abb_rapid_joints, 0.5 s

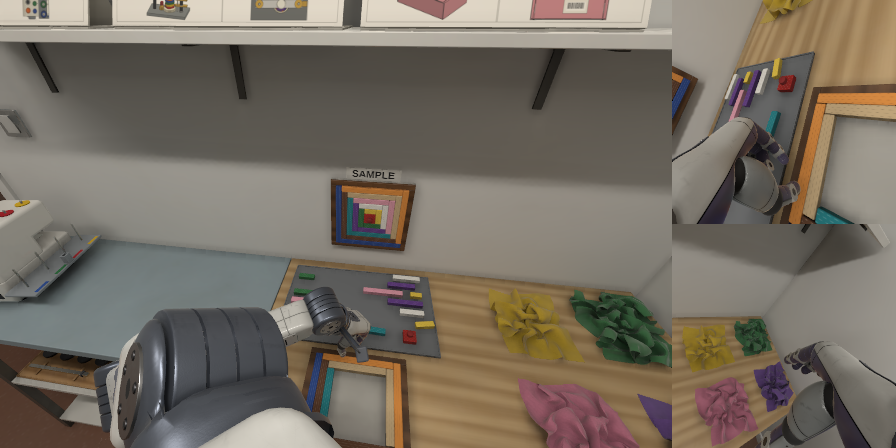R joints 105 10 -74 81 -113 97 -114, 595 35 522, 0 0 -100, 100 0 0, 96, tips 15 -12 123, 21 106 124, 4 106 125, -13 107 122, -28 104 102. L joints -32 35 15 123 26 -67 15, 335 405 64, -16 6 -99, -98 -13 15, 13, tips 15 -27 124, 15 -67 125, 7 -43 74, -10 -40 66, -21 -39 60. Torso joints 791. Base. Camera 95 75 739, 42 70 -58, 86 -52 0
T_ROB_R: MoveAbsJ [104.9,9.9,-74.2,81.0,-113.5,97.5,-113.6], vmax, fine, tool0;
T_ROB_R: g_MoveTo 96.0;
T_ROB_R: Set_thumb [14.9,-12.0,123.1];
T_ROB_R: Set_index [21.1,105.6,124.2];
T_ROB_R: Set_middle [3.9,106.3,125.3];
T_ROB_R: Set_ring [-12.6,106.7,121.6];
T_ROB_R: Set_little [-28.2,104.4,102.2];
T_ROB_L: MoveAbsJ [-31.8,35.4,15.4,123.2,26.3,-67.3,15.4], vmax, fine, tool0;
T_ROB_L: g_MoveTo 12.6;
T_ROB_L: Set_thumb [14.9,-27.3,124.3];
T_ROB_L: Set_index [14.7,-66.6,125.4];
T_ROB_L: Set_middle [6.7,-43.0,73.8];
T_ROB_L: Set_ring [-9.7,-40.0,65.7];
T_ROB_L: Set_little [-21.2,-39.0,59.8];
Set_torso [790.9];
Set_base [0.0,0.0,0.0];

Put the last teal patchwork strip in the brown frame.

T_ROB_L: MoveAbsJ [-21.4,27.1,15.2,117.8,11.6,-71.2,28.8], vmax, fine, tool0;
T_ROB_L: g_MoveTo 12.1;
T_ROB_L: Set_thumb [15.0,-27.9,124.4];
T_ROB_L: Set_index [14.6,-66.1,125.2];
T_ROB_L: Set_middle [6.6,-43.2,73.9];
T_ROB_L: Set_little [-21.9,-39.8,59.3];
